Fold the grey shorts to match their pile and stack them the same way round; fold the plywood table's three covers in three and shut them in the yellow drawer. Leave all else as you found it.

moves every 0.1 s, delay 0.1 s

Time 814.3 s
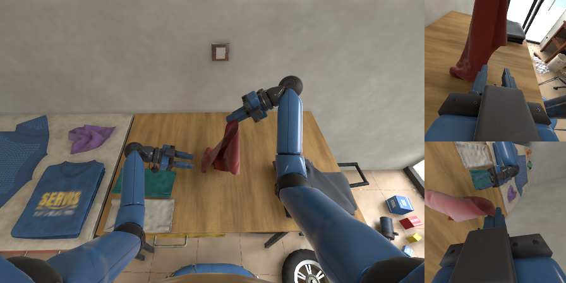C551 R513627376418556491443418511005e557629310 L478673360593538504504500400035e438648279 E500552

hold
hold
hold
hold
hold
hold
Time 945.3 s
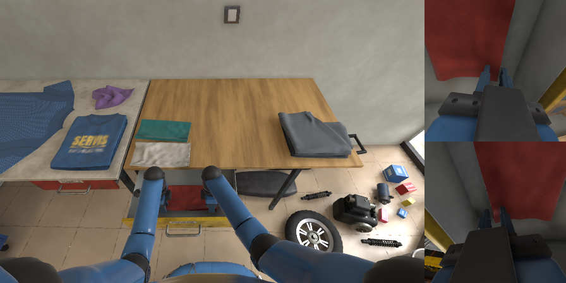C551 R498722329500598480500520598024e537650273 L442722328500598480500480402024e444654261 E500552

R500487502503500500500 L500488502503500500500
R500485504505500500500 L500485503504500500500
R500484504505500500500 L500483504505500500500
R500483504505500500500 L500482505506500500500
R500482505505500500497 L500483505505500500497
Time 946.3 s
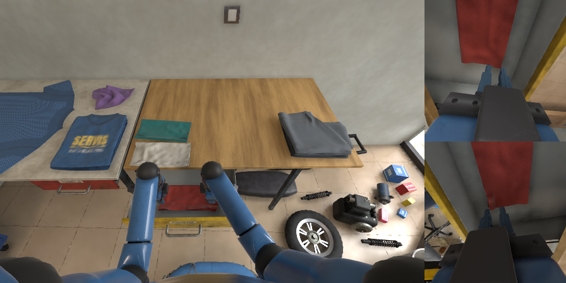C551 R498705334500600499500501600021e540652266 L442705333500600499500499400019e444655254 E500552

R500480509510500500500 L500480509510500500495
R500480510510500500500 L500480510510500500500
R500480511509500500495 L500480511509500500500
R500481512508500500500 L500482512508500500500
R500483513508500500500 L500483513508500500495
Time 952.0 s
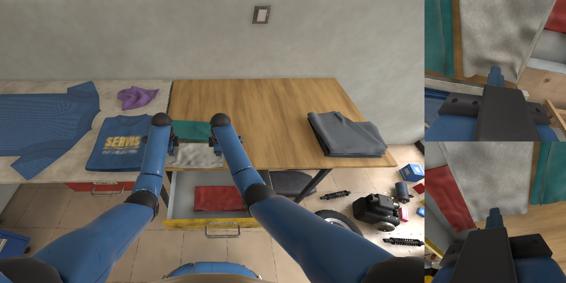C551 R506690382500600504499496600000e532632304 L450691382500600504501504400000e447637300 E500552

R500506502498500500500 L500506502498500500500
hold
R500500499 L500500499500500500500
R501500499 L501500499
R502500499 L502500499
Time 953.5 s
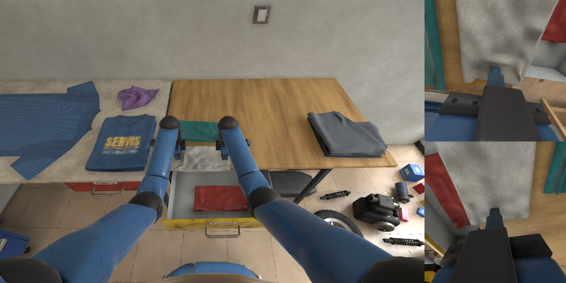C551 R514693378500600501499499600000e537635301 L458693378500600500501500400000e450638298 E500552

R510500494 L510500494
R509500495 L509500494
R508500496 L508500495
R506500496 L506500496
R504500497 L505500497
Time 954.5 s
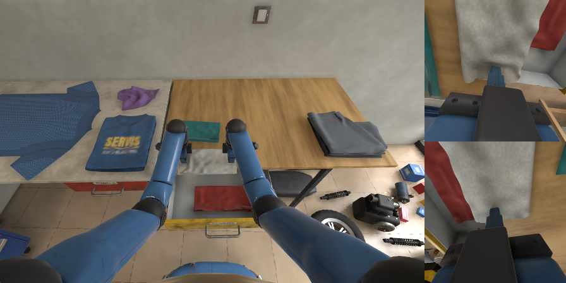C551 R521693374500600501499499600000e540639296 L465693373500600500501500400000e452641294 E500552

R500488497504500500500 L500489498505500500500
R500486497506500500500 L500486497506500500500
R500486497508500500500 L500486497507500500500
R500488497508500500514 L500488497508500500514
R500492496508500500507 L500492496508500500507
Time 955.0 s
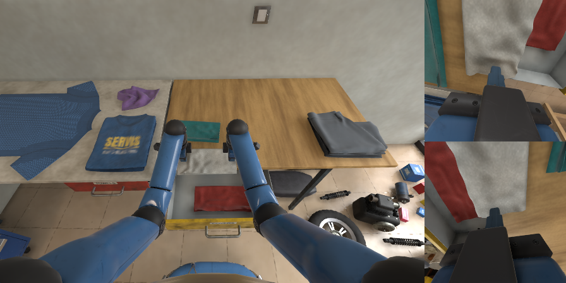C551 R521686373500599512499488599000e541643289 L465686372500599512501512401000e452645287 E500552

R500495495509500500510 L500494495509500500510
R500496493510500500500 L500496493510500500500
R500496491511500500513 L501496491511500500500
R499496489512500500500 L501496489512500501505
R500496488513500500509 L501496489512500501516
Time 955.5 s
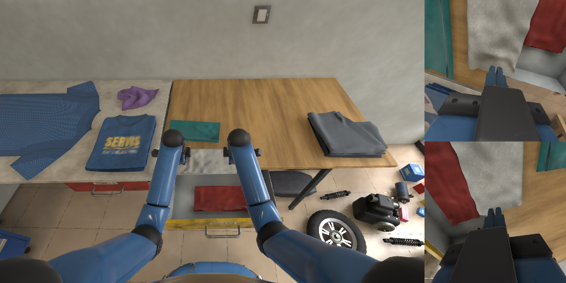C551 R521684370500596528499472596011e543648279 L465684369500596528501528404004e451649277 E500552

R500497488513500500500 L501497489513500500500
R500498488513500500505 L500498488513500500505
R500498489513500500500 L500498488513500500500
R500498489513500500505 L500498489513500500505
R499499489513500500500 L501499490513500500500
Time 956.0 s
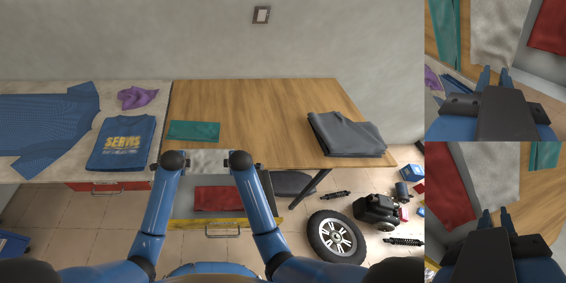C551 R521682363500585553499447585030e548654257 L465682362499585553500553415030e447655255 E500552

R500499490512500500503 L501500491513500500503
R500501492512500500500 L500501491512500500500
R500503492513500501504 L500503492512500500504
R500505492513500501500 L500505492513500500500
R500506492513500500503 L500506492514499500503
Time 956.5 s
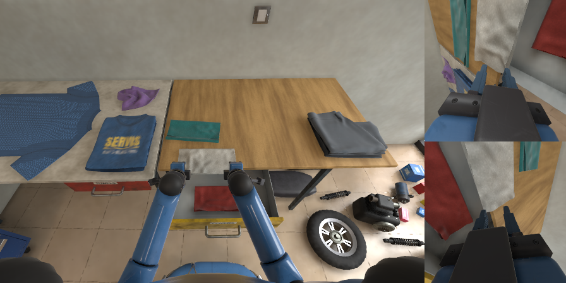C551 R521683357499569572500428569037e554655242 L466683357499569572500572431037e442655238 E500552

R500508492514500500500 L500508492514500500500
R501509492514500500503 L500509492514500500503
R501510492513500500500 L500509492513500500500
R500509494512500500504 L500509493512500500504
R500508495510500500500 L499508495510500500500
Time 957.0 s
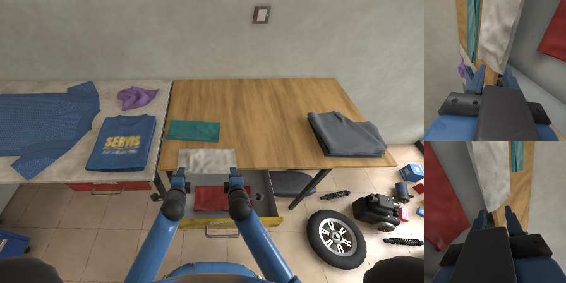C551 R521687353500549587500413549047e560654232 L466687353499549587500587451047e437653227 E500552

R500507495508500500503 L500507495508500500503
R499506496506500500500 L500506496506500500500
R499504498504500500500 L500504498504500500500
R500501499 L500501499
hold
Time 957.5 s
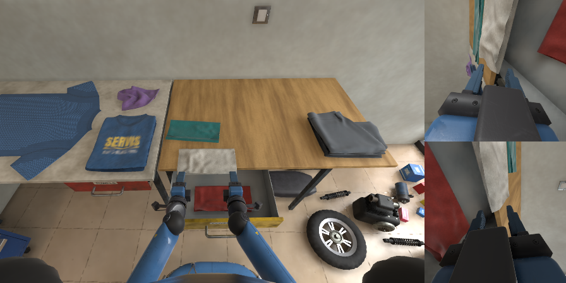C551 R521690351499538593500407538050e562653230 L466690351499538593500593462050e436652225 E500552

L500500500
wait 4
R501500501
hold
hold
hold
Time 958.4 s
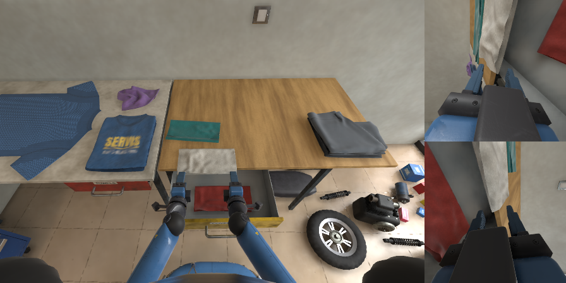C551 R521690351499538593500407538050e562653230 L466691351499538593500593462050e436652224 E500552

R500501502 L499501502
R501503504 L498503503
R502505507 L498505505
R503506509 L497506507
R503506510 L496506508
R502505510 L497505508
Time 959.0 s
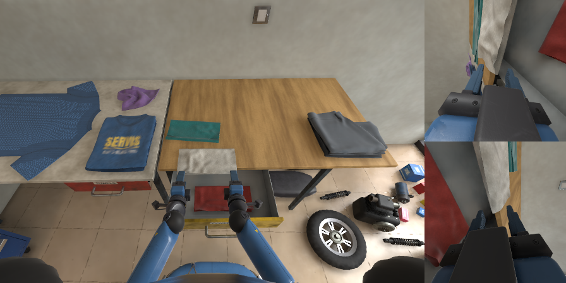C551 R522693355499538593500407538050e560654233 L464693354499538593500593462050e438653227 E500552

R501503509 L498503508
R501501509 L499501508
R501501510 L500501509
R500500511 L500501510
R500500511 L500501511
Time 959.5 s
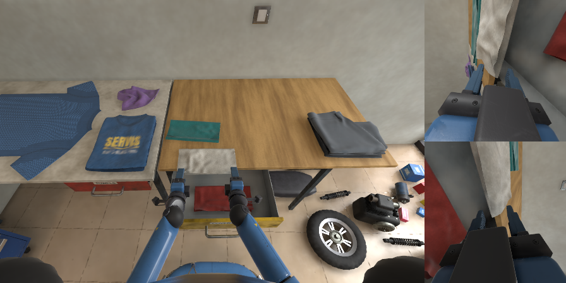C551 R523694360499538593500407538050e557654236 L464694358499538593500593462050e439654230 E500552

R500501510 L500501511
R499500509 L500500510
R499500507 L500500507
R500500505 L501500505
R500500504500500500489 L501499504500500500489
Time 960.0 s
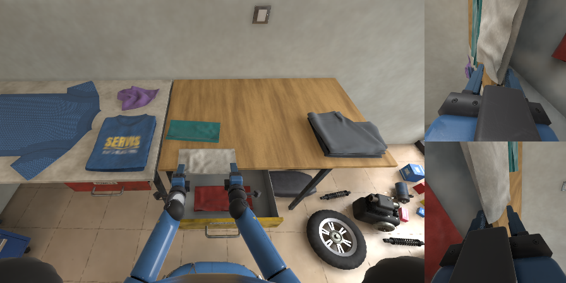C551 R522695365499538593500407538050e555655240 L464695363499538593500593462050e441654235 E500552

R500499502
R500499500500500500478 L500499500500500500478
R500498499 L500498500
R500497499500500500487 L500497500500500500480
R500497500 L500497500
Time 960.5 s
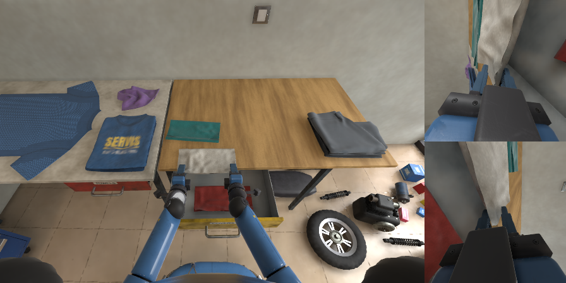C551 R522694366499538593500407538028e555655241 L464694365499538593500593462028e442655236 E500552

R500498500500500500492 L500498499500500500490
R500498500 L500498499500500500490
R500497501501500500494 L500498500500500500495
R500498501501500500494 L500498500500500500495
R500498501 L499498500
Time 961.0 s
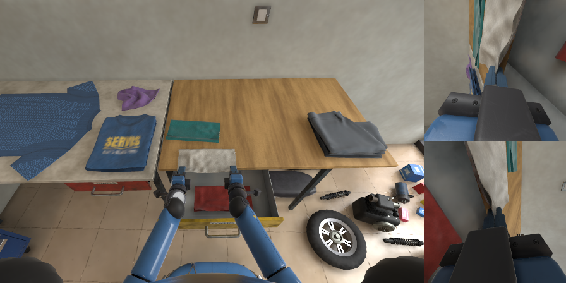C551 R522693366499537593500407537006e555655240 L464693365499538593500593462005e441655236 E500552

hold
hold
L500500500500500500490
hold
hold
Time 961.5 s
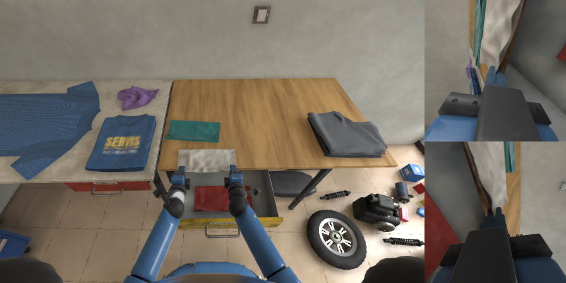C551 R522693366499537593500407537006e555655240 L464693365499538593500593462005e441655235 E500552

hold
hold
hold
hold
hold
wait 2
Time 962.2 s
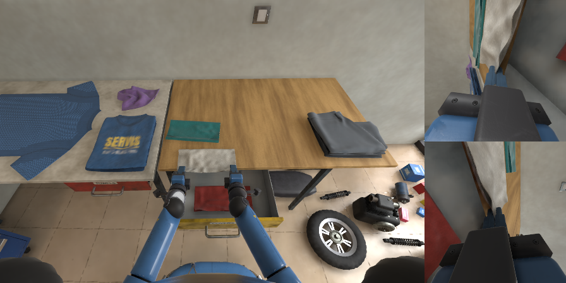C551 R522693366499537593500407537006e555655240 L464693365499538593500593462005e441655235 E500552

hold
R500498500499500500500 L500498500
R500495500498500500500 L500495500498500500500
R500491500497500500500 L500492500497500500500
R500489500495500500500 L500489500496500500500
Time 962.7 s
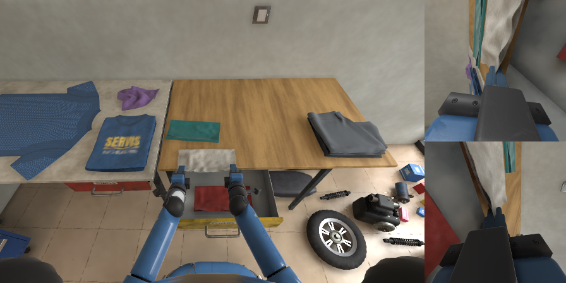C551 R522691366499540592500408540006e555655240 L464691365499540592500592460005e441655235 E500552

R500487500494500500500 L500486500494500500500
R500485500494500500500 L500484501494500500500
R500484500494500500500 L500484501493500500500
R500484501493500500500 L500484501493500500500
R500485500493500500500 L501484500493500500500
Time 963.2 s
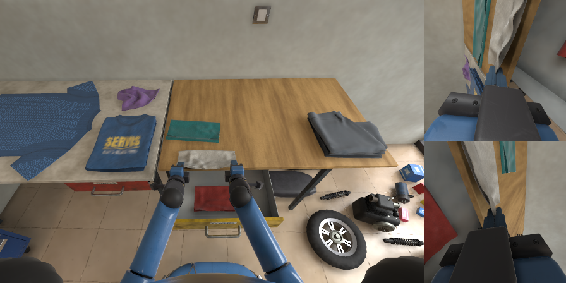C551 R522682367499551586500414551006e554655242 L464682365499551586500586449005e442655237 E500552

R500485500493500500500 L501485500493500500500
R501486500494500500500 L500487500494500500500
R501487500494500500500 L501487500494500500500
R502487499493500500500 L502487499493500500500
R503486498493500500500 L504487498493500500500
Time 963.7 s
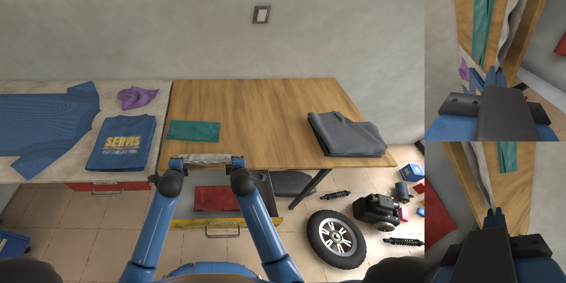C551 R523675366499561579500421561006e552655247 L464675364499561579500579439005e444655243 E500552

R504487498493500499500 L504486498494500500500
R505488498493500500500 L505488497493500500500
R506489497494501500500 L505489498493500500500
R506490497494501500500 L505491498493500500500
R506493497494500500500 L506493497494500500500
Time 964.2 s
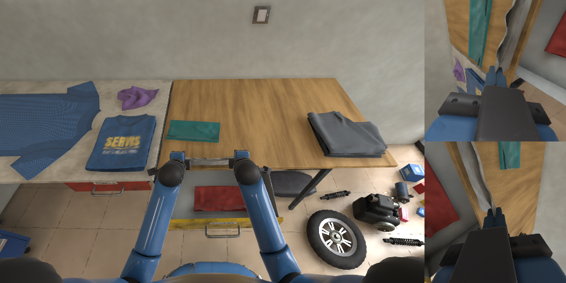C551 R525668365500571571500429571006e550655252 L467668363499571571500571429005e446655250 E500552

R506496497494500500500 L506495496494500500500
R506498497495500500500 L507498496495500500500
R507500496495500500500 L508500496495500500500
R509502495495500500500 L508501496495500500500
R509503495495500500500 L509503495495500500500
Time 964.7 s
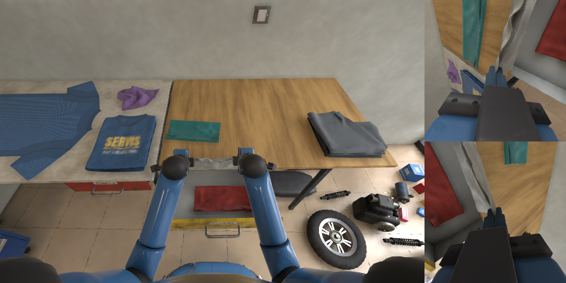C551 R530668363499577563500437577006e550655255 L471668361499578563500563422005e448655255 E500552

R510503494495500500500 L510504494495500499500
R510504494496500500500 L510504494496500499500
R510505494496500499500 L510505494496500500500
R509505494496500499500 L509505495496500500500
R508505496497500500500 L508505495497500500500
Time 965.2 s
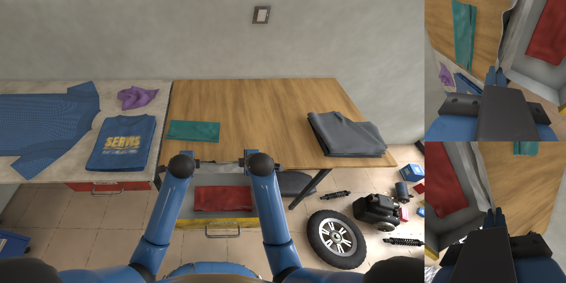C551 R535670360500582557499443582006e550655255 L477670358500582557501557418005e449654257 E500552

R507506497497500500500 L507506496497500500500
R507508497497500500500 L506508497497500500500
R506509497497500500500 L506509498497500500500
R505512497497500500500 L505511498497500500500
R505514498497500500500 L505514498497500500500
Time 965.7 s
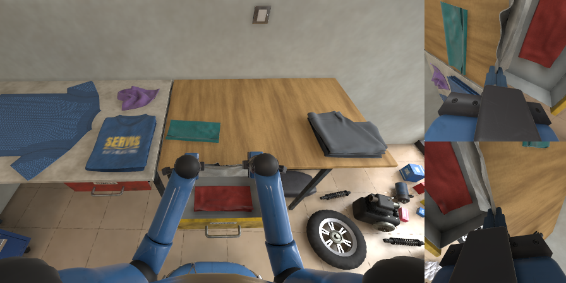C551 R538674358500585553499447585006e551655254 L480674356499585553501553415005e450654258 E500552

R505515498498500500500 L505516498498500500500
R504516498498500500500 L504517498498501500500
R504516498498500500500 L504516498498501500500
R504516498498500500500 L504515498498500500500
R503514499 L503514498
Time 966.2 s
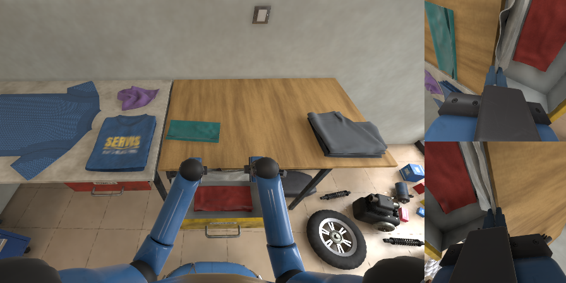C551 R541684357499587548499452587006e552655252 L483684355499587549500549413005e450654257 E500552

R502512499499500500500 L502512498498500500500
R501509499499500500500 L501509499
R501506499 L501505500
hold
hold
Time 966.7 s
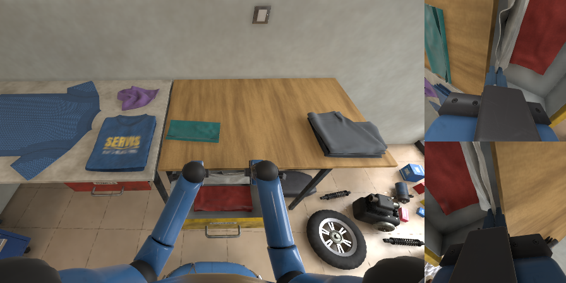C551 R542689357499588547499453588006e552655252 L483689355500588547500547412005e450654257 E500552

hold
hold
hold
L500500500
R499499500
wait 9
R500503501 L500503501
R500506503499500500500 L500506503
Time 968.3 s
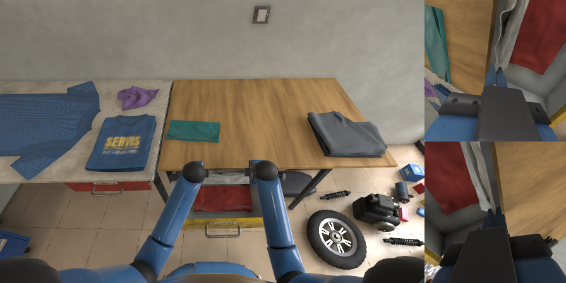C551 R541689357499588547499453588006e552655252 L483689355499588547500547412005e450654257 E500552

R500509504 L500509505499500500500
R500512505 L500512506
R500513505499500500500 L500512505
R500512503 L500511503499500500500
R500510500499500500500 L500510500
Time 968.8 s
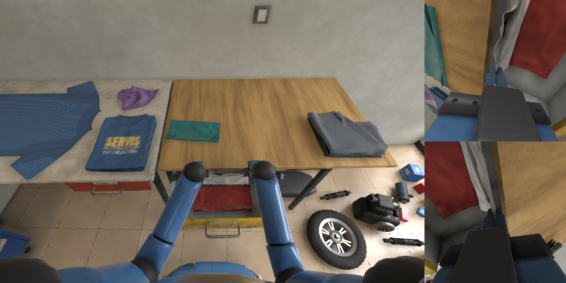C551 R541694359499589546499454589006e551655254 L483694357499589546500546411005e451654259 E500552

R500508498 L500509498
R500507496499500500500 L500508495499500500500
R500507494 L500507494
R500507493499500500500 L500507493499500499500
R500507492 L500507492
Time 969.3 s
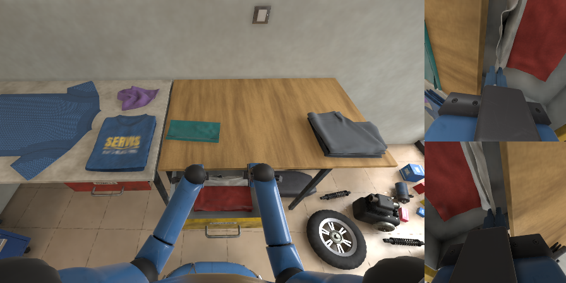C551 R541699358499590544499456590006e552655253 L483699356499590544500544410005e450654258 E500552

R500507491499500500500 L500507492498500500500
R500507492498500500500 L500507492
R500507493498500500500 L500507492498500500500
R500508492498500500500 L500507492498500500500
R500508491497500500500 L500507492497500500500
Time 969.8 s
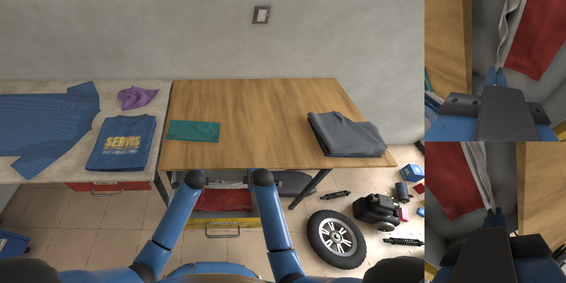C551 R541703353499591542499458591006e552655250 L483704352500591542501542409005e449655255 E500552

R500507491496500500500 L500508492496500500500
R500507492496500500500 L500508491496500500500
R500507492496500500500 L500507491496500500500
R500507491496500500500 L500507491496500500500
R500507491496500500500 L500507491496500500500
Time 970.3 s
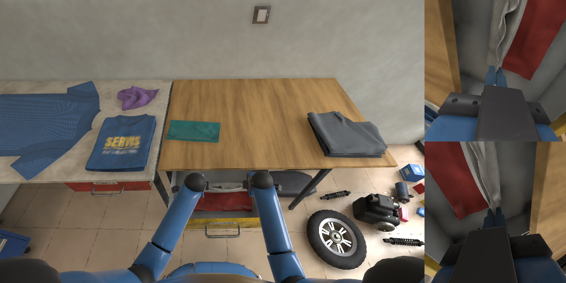C551 R541708349499593536499464593006e552655248 L483708347500593536501536407005e449655254 E500552

R500507491496500500500 L500507491496500500500
R500507491496500500500 L500507491496500500500
R500508490496500500500 L500507491495500500500
R500508490495500500500 L500508490495500500500
R500507491495500500500 L500507490496500500500
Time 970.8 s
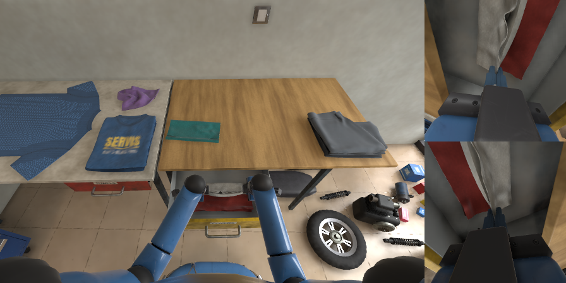C551 R542713343500596528499472596006e552655247 L483712342500596527501527404005e449655254 E500552

R500506491495500500500 L500507490495500500500
R500506491495500500500 L500506492495500500500
R500506492495500500500 L500506493495500500500
R500506493495500500500 L500506493495500500500
R501506494495500500500 L500506493495500500500
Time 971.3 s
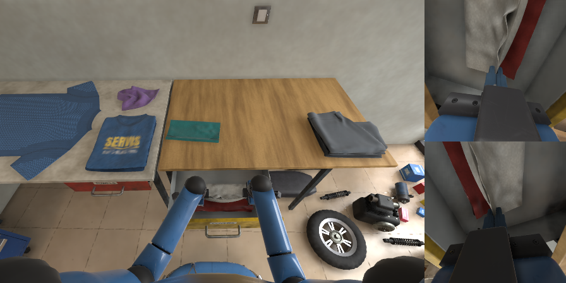C551 R541716339500598519499481598006e552655248 L483716337500598519501519402005e449655254 E500552

R501506494495500500500 L500505493494500500500
R500505493494500500500 L500505493494500500500
R500504493494500500500 L500505495495500499500
R500504495495500500500 L500504496495500500500
R500503497497500500500 L500503496496500500500
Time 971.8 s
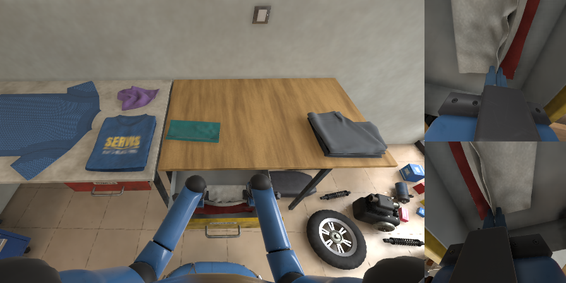C551 R542719335500600508499492600006e552655251 L483720333500600508501508400005e450654257 E500552

R500502498498500500500 L501502497
L500501498499500500500
hold
hold
hold
R500500500499500500506 L500500500499500500514
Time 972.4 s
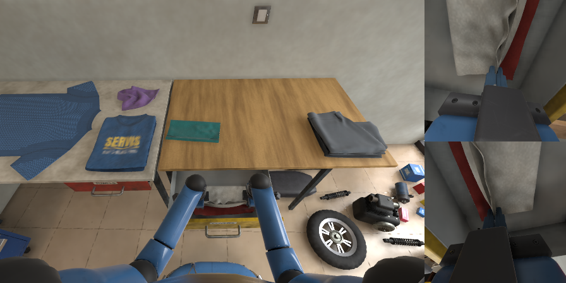C551 R542720334500600506499494600006e552655252 L483720332500600505501505400005e450654257 E500552

R500500499498500500518 L500500500499500500519
R500500499498500500500 L500499499498500500500
R500500499497500500500 L500499499497500500500
R500499498496500500500 L500499498496500500500
R500499497495500500500 L500500497495500500500
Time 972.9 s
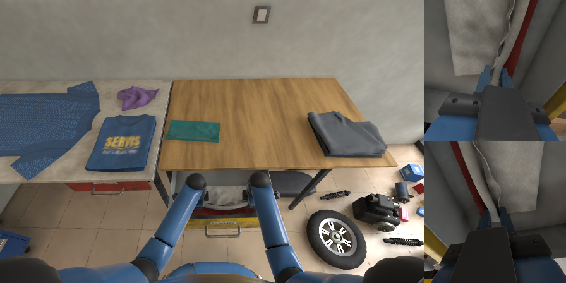C551 R542720334500600501499499600024e551655254 L483720332500600501501501400024e451654259 E500552

R500500495494500500500 L500500495493500500500
R500500493492500499500 L500500493492500500500
R500500492492500499500 L500500492492500500500
R500500492492500500500 L500500492492500500500
R500500492492500500500 L500499493492500500500
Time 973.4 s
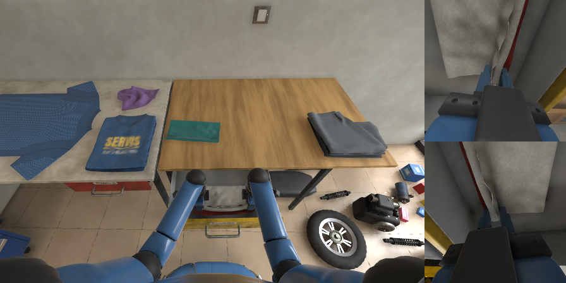C551 R542720331501599489499511599024e551654258 L484720329500599489501489401024e452653262 E500552

R500499493493500500500 L500499493493500500500
R500499495495500500500 L500499495495500500500
R500499497497500500500 L500500496497500500500
R500497498 L500498498
R500495500 L500495500501500500500
